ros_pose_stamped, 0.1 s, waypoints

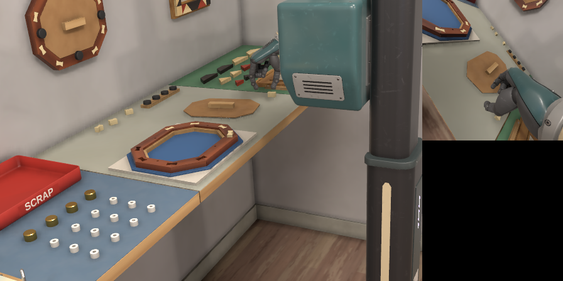R 370 -337 63, 3 3 -100, 89 45 4, 21, tips 15 21 124, 15 72 125, 6 43 75, -10 40 66, -22 39 59. Base. Camera -379 1159 577, 50 -78 -38, -86 -50 -9
pose: {position: {x: 0.3701, y: -0.3368, z: 0.0626}, orientation: {x: 0.525, y: 0.851, z: 0.020, w: 0.004}}
gripper: {position: 0.0212}
thumb: {thumb_x: 0.0149, thumb_y: 0.0214, thumb_z: 0.1244}
index: {index_x: 0.0150, index_y: 0.0720, index_z: 0.1251}
middle: {middle_x: 0.0062, middle_y: 0.0433, middle_z: 0.0745}
ring: {ring_x: -0.0098, ring_y: 0.0399, ring_z: 0.0660}
little: {little_x: -0.0216, little_y: 0.0388, little_z: 0.0593}
base: {forward: 0.0000, left: 0.0000, turn_left: 0.000}

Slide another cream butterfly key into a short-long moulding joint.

pose: {position: {x: 0.3814, y: -0.4061, z: 0.0529}, orientation: {x: 0.658, y: 0.753, z: 0.015, w: 0.009}}
thumb: {thumb_x: 0.0146, thumb_y: 0.0211, thumb_z: 0.1244}
index: {index_x: 0.0155, index_y: 0.0718, index_z: 0.1260}
middle: {middle_x: 0.0067, middle_y: 0.0432, middle_z: 0.0739}
ring: {ring_x: -0.0099, ring_y: 0.0400, ring_z: 0.0655}
little: {little_x: -0.0210, little_y: 0.0388, little_z: 0.0584}
base: {forward: -0.0001, left: -0.0001, turn_left: 0.000}
